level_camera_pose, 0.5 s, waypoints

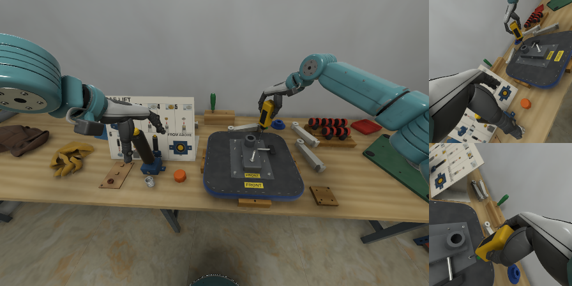R 222 320 519, 1 100 1, -54 0 84, 35, tips 19 19 125, 24 69 125, 8 69 125. L -179 259 271, 0 100 0, -42 0 -91, 96, tips 15 12 123, 21 -106 124, 4 -106 125. Base. Camera 1336, 0 69 72, 100 0 0
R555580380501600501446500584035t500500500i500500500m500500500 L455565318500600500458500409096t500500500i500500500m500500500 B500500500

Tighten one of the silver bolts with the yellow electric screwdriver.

R551562375500600501445500583020t502544482i497479493m497481492 L455565317500600500459500409096
